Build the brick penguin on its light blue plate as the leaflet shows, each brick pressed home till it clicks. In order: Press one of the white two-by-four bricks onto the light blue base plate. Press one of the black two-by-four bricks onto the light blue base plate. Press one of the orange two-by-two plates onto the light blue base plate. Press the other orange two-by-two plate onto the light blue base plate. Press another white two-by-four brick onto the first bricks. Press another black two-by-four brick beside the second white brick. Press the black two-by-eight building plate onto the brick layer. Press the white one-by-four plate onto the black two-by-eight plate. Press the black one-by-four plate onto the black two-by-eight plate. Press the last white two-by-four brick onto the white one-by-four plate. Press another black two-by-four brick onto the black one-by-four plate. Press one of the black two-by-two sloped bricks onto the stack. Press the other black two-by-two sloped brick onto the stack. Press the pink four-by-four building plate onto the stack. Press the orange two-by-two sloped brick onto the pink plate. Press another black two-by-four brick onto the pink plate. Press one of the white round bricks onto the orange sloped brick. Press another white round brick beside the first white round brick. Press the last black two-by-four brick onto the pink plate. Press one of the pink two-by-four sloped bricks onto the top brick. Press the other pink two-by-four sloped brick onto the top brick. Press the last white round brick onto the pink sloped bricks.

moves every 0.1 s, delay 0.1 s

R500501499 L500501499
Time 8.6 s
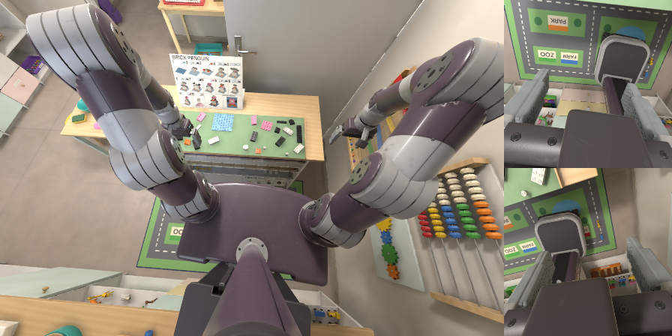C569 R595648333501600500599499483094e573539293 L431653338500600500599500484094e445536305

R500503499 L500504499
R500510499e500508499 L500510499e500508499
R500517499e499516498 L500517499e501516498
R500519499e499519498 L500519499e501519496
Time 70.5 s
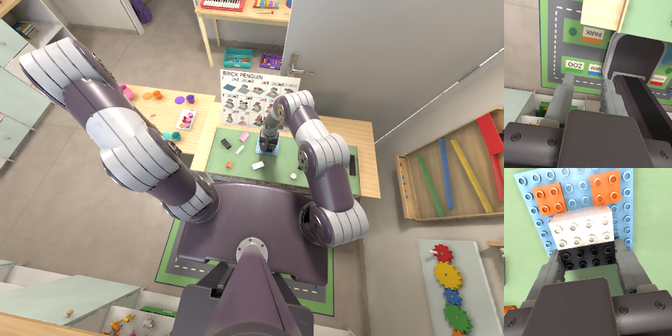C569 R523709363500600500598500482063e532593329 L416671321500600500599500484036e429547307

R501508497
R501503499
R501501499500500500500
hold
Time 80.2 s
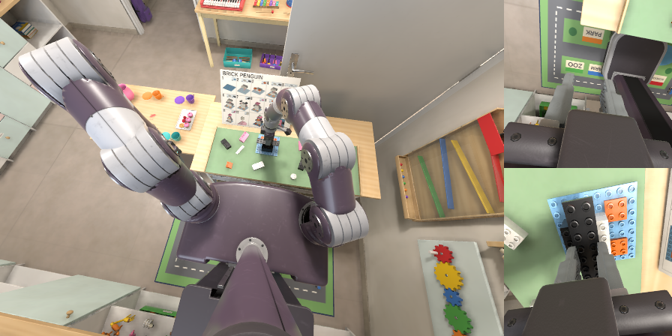C569 R523700366500600500518500598025e533587327 L416670320500600500599500484036e429547305

R501504499
R502507499
R501509499
R500509499
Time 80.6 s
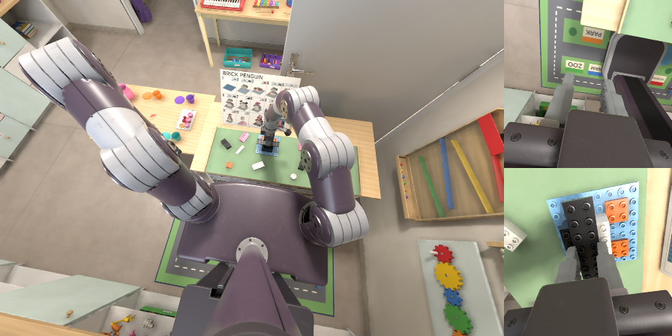C569 R523703366500600500518500598025e533589327 L416670320500600500599500484036e429547305

R500506498
R501504497
R503504498
R503503499
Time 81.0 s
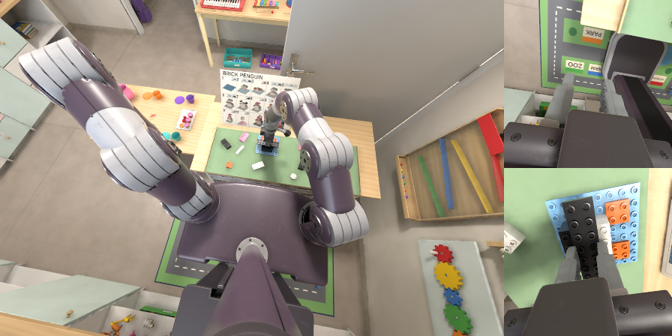C569 R524703366500600500518500598025e533589328 L416671320500600500599500484036e429547306

R502503500
R501503500
R500503499
R500503498
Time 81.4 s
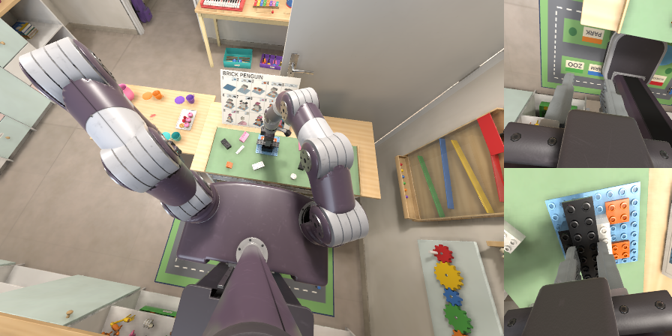C569 R523703367500600500518500598025e533589328 L416670320500600500599500484036e429547306

R500507497
R501511497499501500500
R502515496
R502519496498500500500
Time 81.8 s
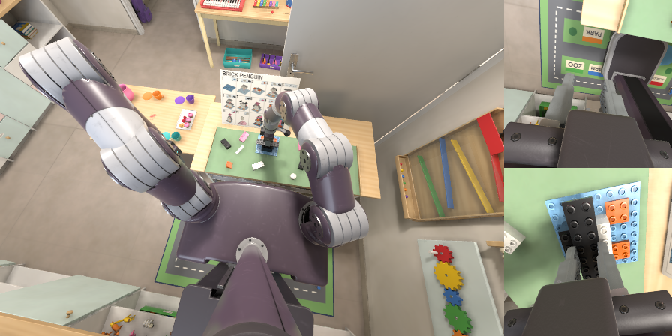C569 R523704367500600500519500598025e533590329 L416670321500600500599500484036e429547307

hold
R502518496
R502512497499500500500
R501506498500500500500
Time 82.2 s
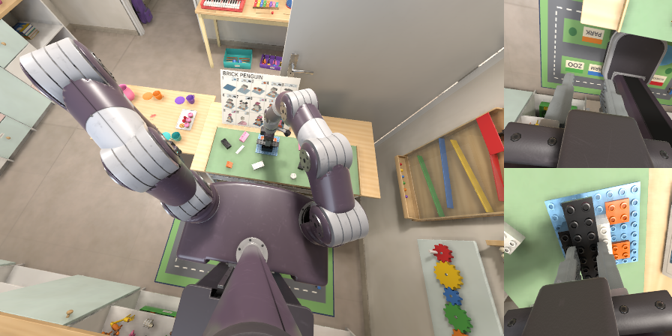C569 R523704368500600500519500598025e533590329 L416671321500600500599500484036e429547307

R501505499
hold
hold
hold
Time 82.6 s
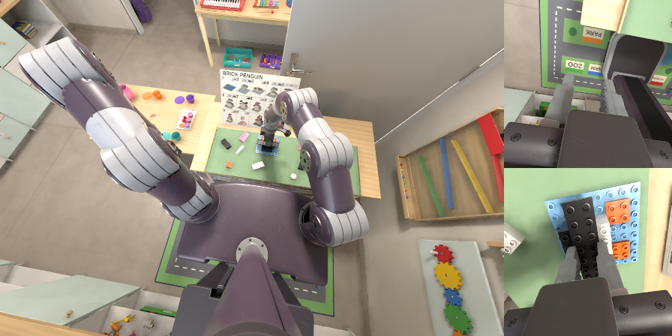C569 R523703367500600500519500598025e533590328 L416670320500600500599500484036e429547306

R501503499
R501501499
R501501498
R501502497
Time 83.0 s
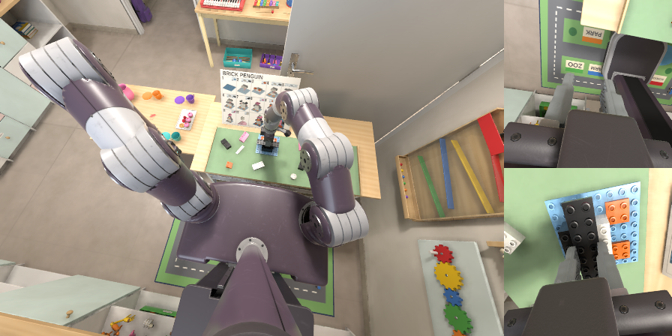C569 R523703366500600500519500598025e533589327 L416670320500600500599500484036e429547305

R500502498
R500502500
hold
R502502500
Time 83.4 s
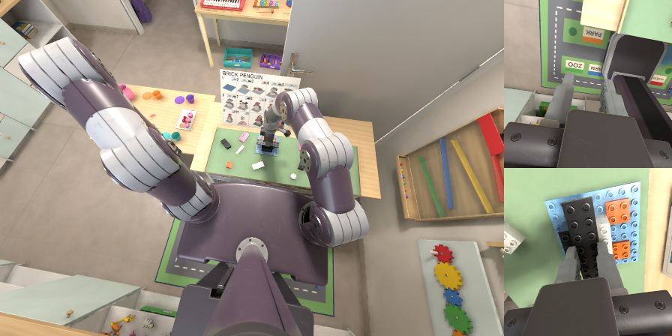C569 R523704366500600500519500598025e533590328 L416670320500600500599500484036e429547306

R503502499
R503502498
R501502497
R500502497
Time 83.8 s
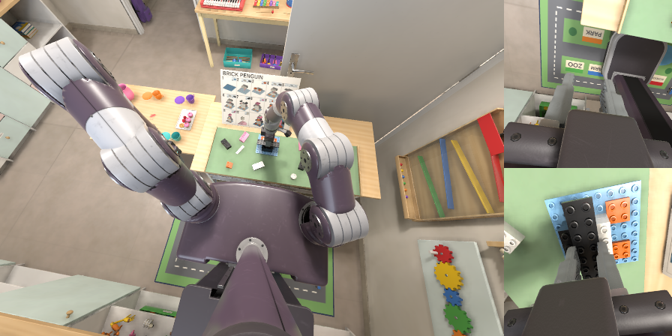C569 R524704366501600500519499598025e533589327 L416670320500600500599500484036e429547305

R499502497
R498502499
R498501500
R500501502
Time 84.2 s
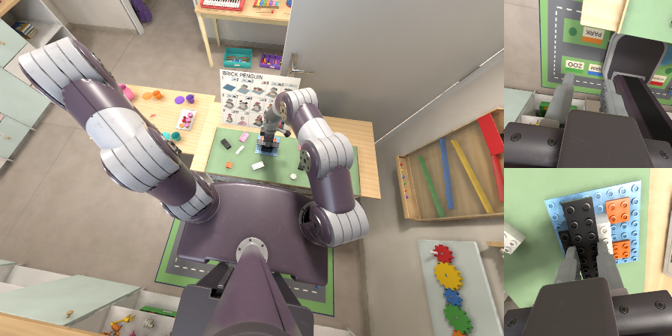C569 R523704366501600500519500598025e532590328 L416670320500600500599500484036e429547305

R502501502
R503502500
R503505498
R502510496
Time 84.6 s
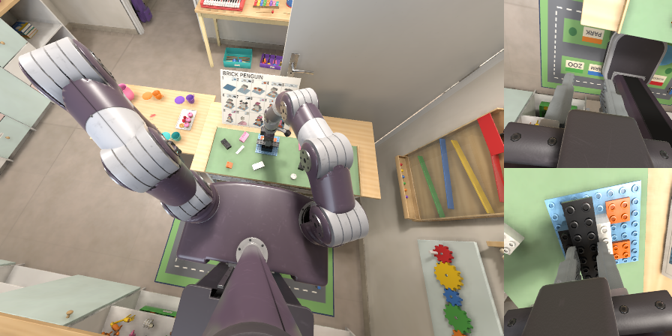C569 R524704367500600500519500598025e533590328 L416670320500600500599500484036e429547306

R502514495499500500500
R502518494498500500500
R502517494
R502515494
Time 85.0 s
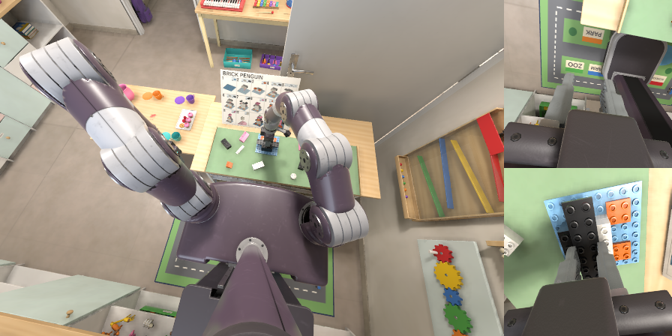C569 R523705368500600500519500598025e533591329 L416671321500600500599500484036e429547307

R502509495
R501503497500500500500
R501501497
hold
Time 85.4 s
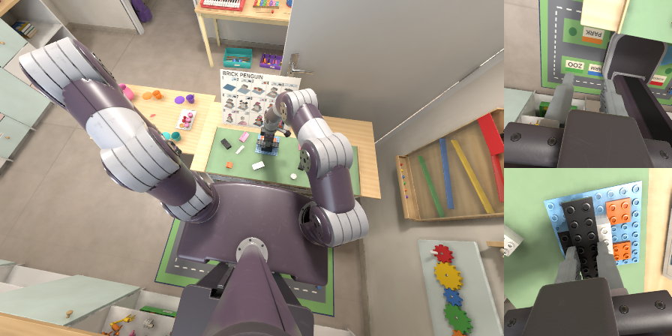C569 R523704366500600500519500598025e533590327 L416670320500600500599500484036e429547305

hold
hold
hold
hold
R501501499500500500511
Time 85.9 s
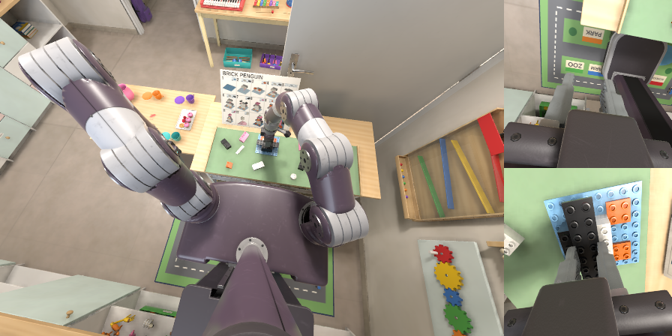C569 R523705366500600500519500598025e533590328 L416670320500600500599500484036e429547305

hold
hold
hold
R500500500
R495494499500502500500
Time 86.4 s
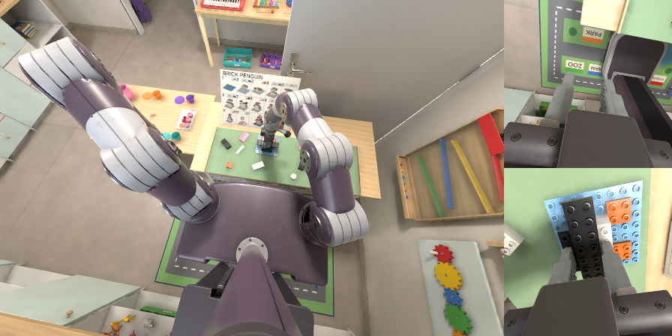C569 R523705366500600500519500598036e533590328 L416670320500600500599500484036e429547305

R487490498500505500500
R469492496500511500500
R450498494500517500536
R439503493500521500500
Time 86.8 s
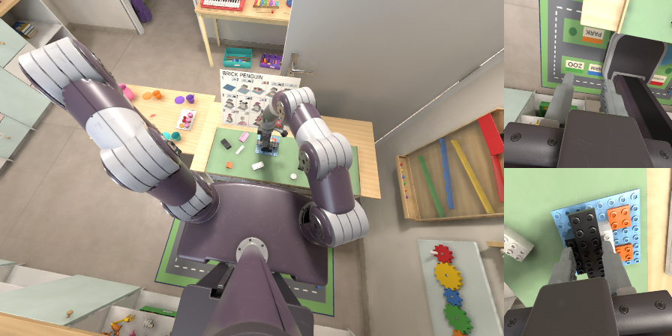C569 R514702365500600500530500595038e525589325 L416670320500600500599500484036e429547305

R437505494500521500500
R443506494500519501500
R451506495500517501500
R465505496500510501500
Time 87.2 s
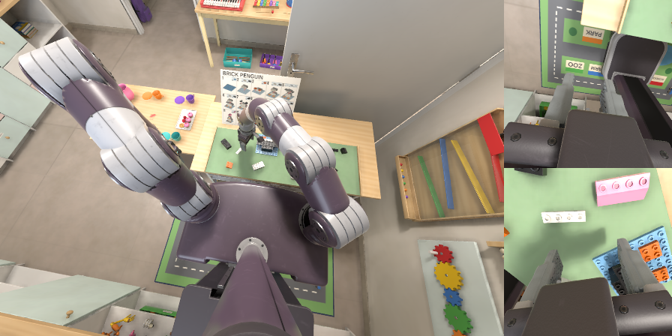C569 R490703363501600500556500583072e512597321 L416670320500600500599500484036e430547305

R478504497
R489502498
hold
hold
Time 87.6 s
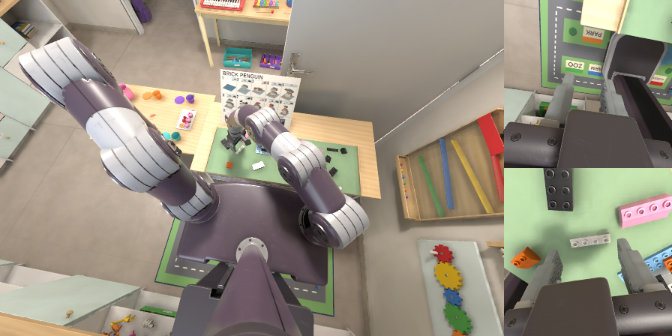C569 R481704363501600500561500579072e509600320 L416670320500600500599500484036e429547305

hold
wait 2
R502501499
hold
hold
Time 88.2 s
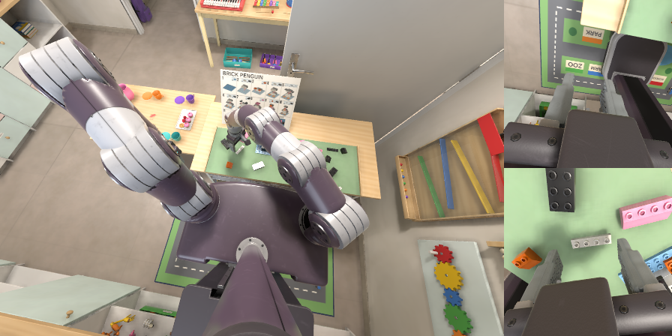C569 R481704363500600500561500580072e509600320 L416670320500600500599500484036e429547305

hold
R501510500500501500500
R501521500500502500500
R502526500500502500500
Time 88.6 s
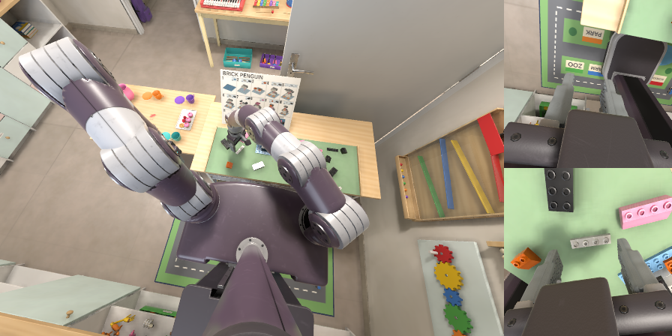C569 R481708363500600500562500579072e509604320 L416670320500600500599500484036e429547306

R501524500501502500500
R501518500
R500511500
R501505499500500501500
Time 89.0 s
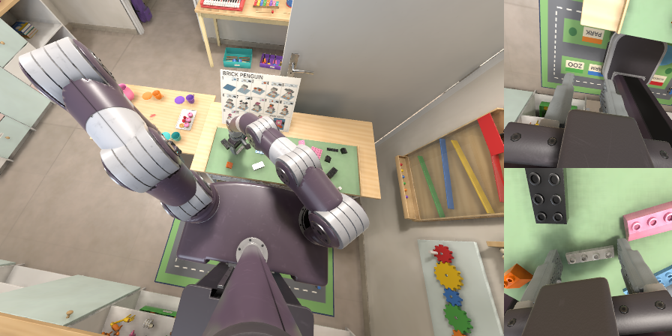C569 R481716363501600500563499578072e509612320 L416670320500600500599500484036e429547305

hold
hold
R501501499500500500492
hold
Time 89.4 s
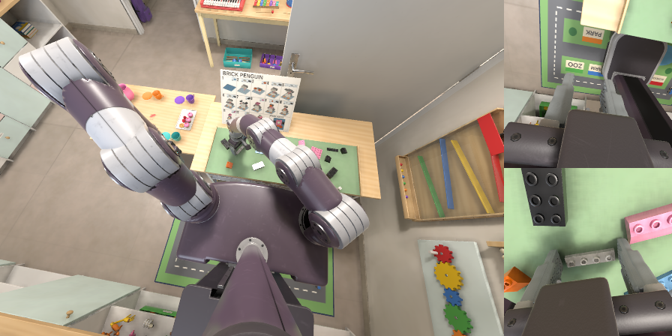C569 R482716363500600500563500578072e509612320 L416670320500600500599500484036e429547305

hold
hold
R500500499500500500460
R500500499500500500460
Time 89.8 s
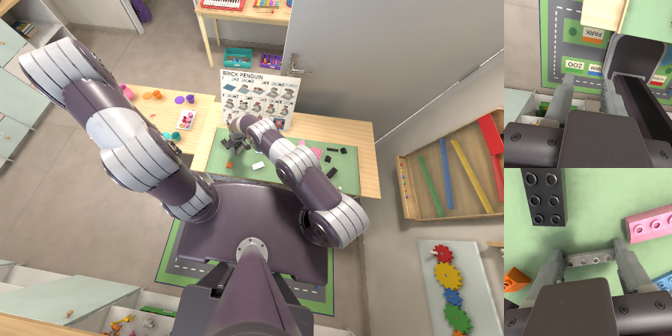C569 R482716363500600500563500578063e509613320 L416670320500600500599500484036e429547305

R501500499500500500490
R501500499501500500490
R501500499501500500490
hold
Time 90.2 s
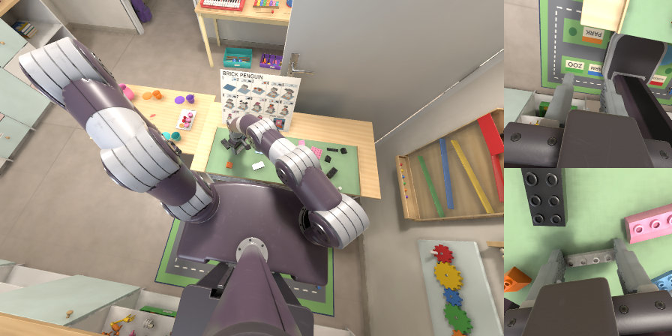C569 R482716363500600500563500578063e509612320 L416670320500600500599500484036e429547305

hold
R500501500
hold
hold
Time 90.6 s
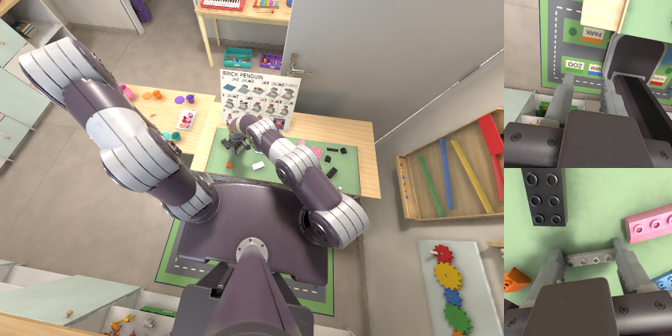C569 R481716363500600500563500578063e509613320 L416670320500600500599500484036e429547305

hold
R502493499500504500500
R503485499500510500500
R510474502500518500500
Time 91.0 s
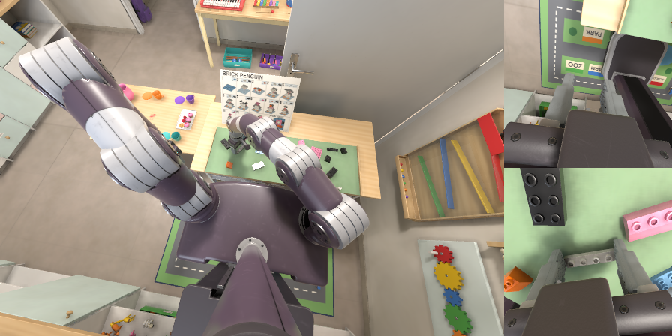C569 R482713363500600501568500573063e509609320 L416670320500600500599500484036e429547305

R520469504499524500500
R532473507499528500500
R541482509499529500500
R547489512500530499500
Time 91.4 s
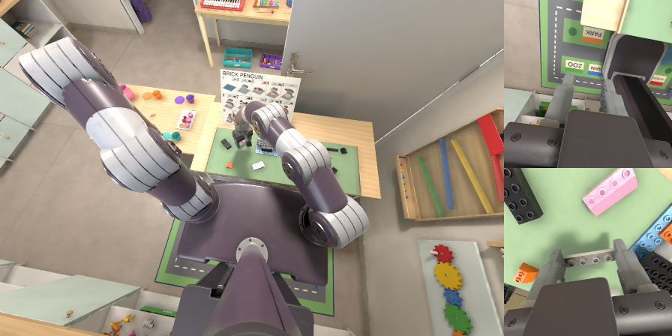C569 R493703366499600500590501543063e516596323 L416670320500600500599500484036e429547306

R548494512500530499500
R548497512500530499500
R547497511500530500500
R543499510500526500500
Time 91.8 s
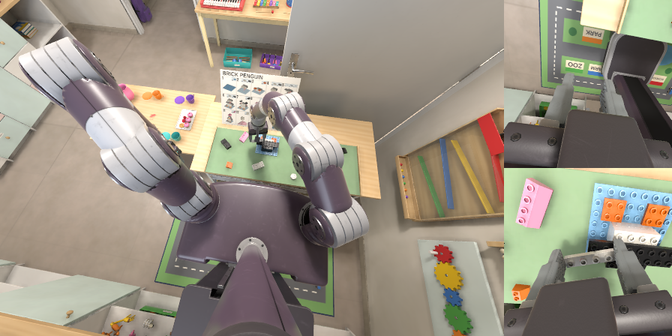C569 R513700371500600500600500501063e527592327 L416670320500600500599500484036e429547305

R536499509500521499500
R527501506500512499500
R518502504
R509503501
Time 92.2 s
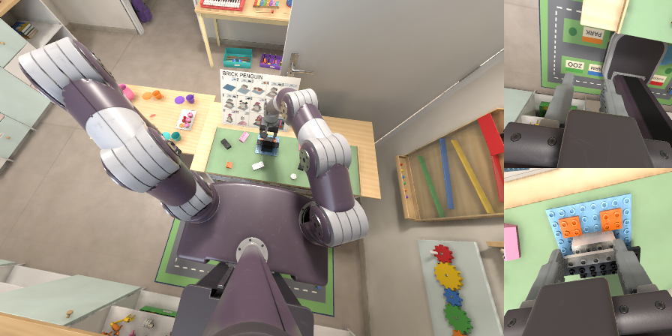C569 R524700374500600500598500481063e534592329 L416670320500600500599500484036e429547305

hold
hold
hold
R501504499500501500500
R500508498
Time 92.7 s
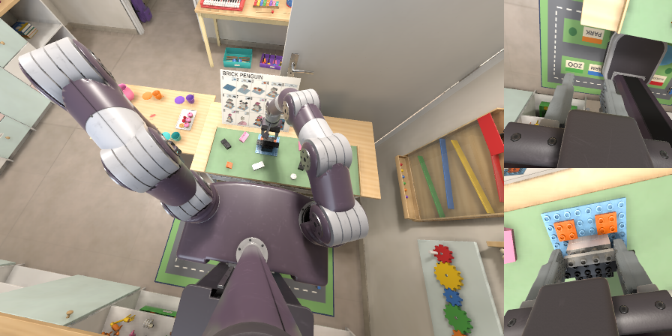C569 R525701375500600500598500481063e535592329 L416670320500600500599500484036e429547305

R499511498
R499510498
R500506497
hold
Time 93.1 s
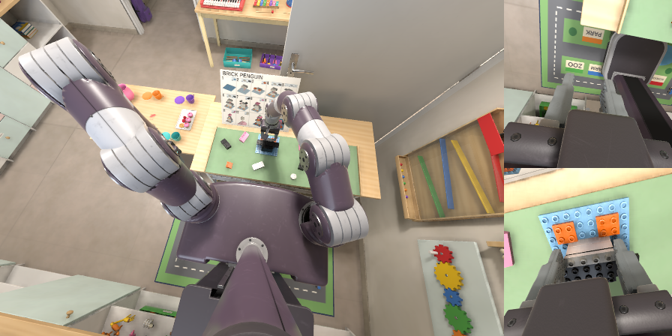C569 R525704375500600500598500481063e534595330 L416670320500600500599500484036e429547306

R502503496
R503503496
hold
R503503497
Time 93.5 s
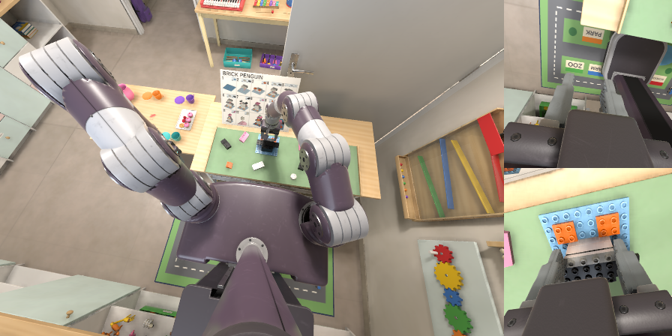C569 R525704374500600500598500481063e535595329 L416671320500600500599500484036e429547305

R502505498
R501509498
R501512497499500500500
R501513497
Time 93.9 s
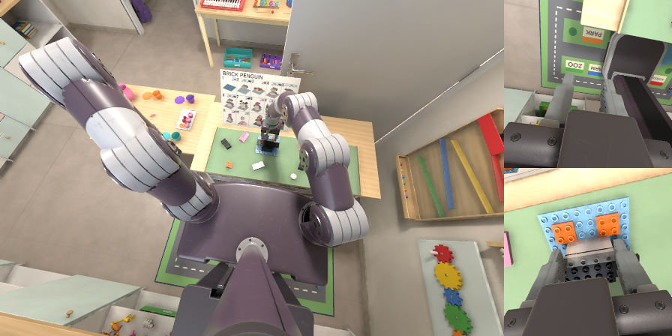C569 R525705374500600500598500481063e535596330 L416670320500600500599500484036e429547306

R501512497499500498500
hold
R501510496500500501500
R501510497500500504500
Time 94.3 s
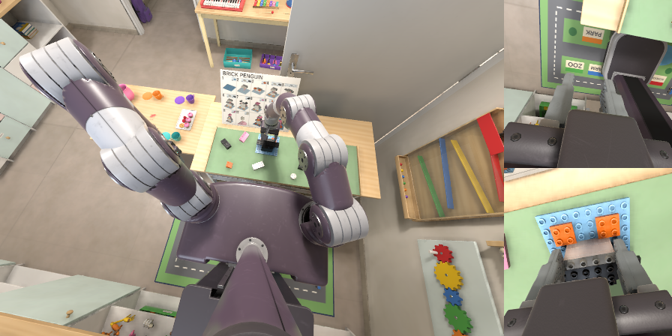C569 R525706375501600499598499481063e534597330 L416671320500600500599500484036e429547306

hold
R501508497500500499500
R501503498
R501498499
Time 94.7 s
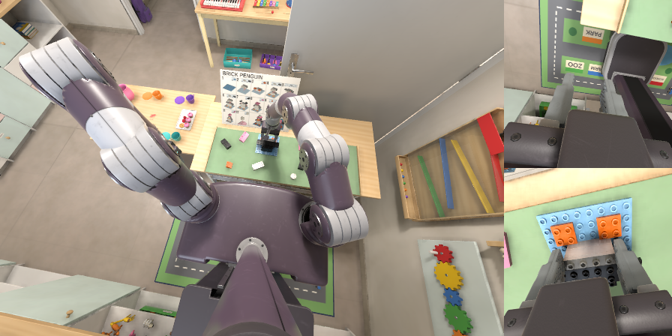C569 R525706374499600499598500481063e535597330 L416670320500600500599500484036e429547306

R501497499
R501497499501500500500
hold
R500500499
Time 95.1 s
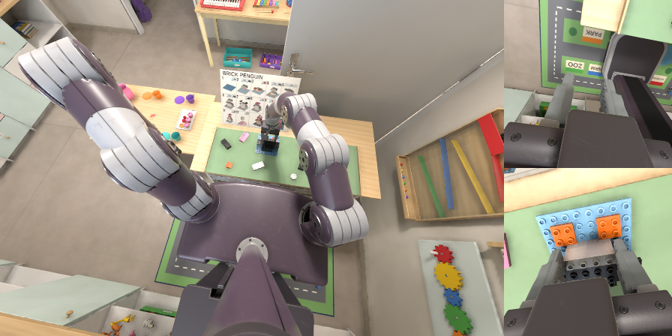C569 R525706374500600500598500481063e535596329 L416670320500600500599500484036e429547305

hold
hold
hold
R501500499500500500511
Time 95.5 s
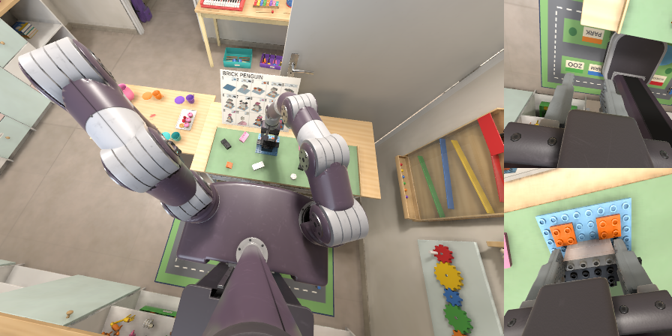C569 R525706374500600500598500481063e535596329 L416670320500600500599500484036e429547305

hold
hold
hold
R501499499
